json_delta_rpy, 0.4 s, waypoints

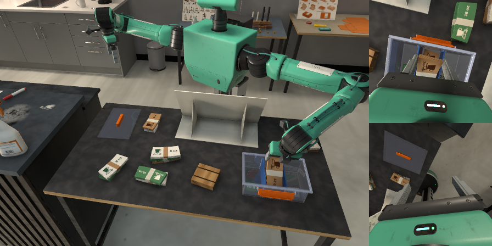R 423 -416 325, 0 -1 -100, -39 -92 1, 110. L 366 516 115, -29 -27 -92, -53 84 -9, 62. Base. Camera 1127 690 893, -58 -51 -64, -64 77 -2

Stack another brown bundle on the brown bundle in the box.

{"right": {"position": {"x": -0.4, "y": -0.4, "z": 0.0}, "rotation": {"roll": -0.1, "pitch": -0.1, "yaw": 0.3}}, "left": {"position": {"x": -0.4, "y": -0.2, "z": -17.1}, "rotation": {"roll": 0.4, "pitch": 0.1, "yaw": 0.2}, "grip": 0.51}, "base": {"forward": 0.1, "left": -0.1, "turn_left": 0.0}}
